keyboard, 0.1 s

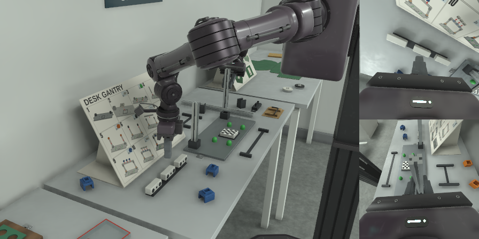R 217 453 1480, -33 60 -73, -92 -1 40, 19. L -27 525 970, 0 100 0, 13 0 99, 0. Base. Camera 1399, 1 39 92, 100 -2 0

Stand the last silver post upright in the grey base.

R> d1 f2 k1 e1 x19
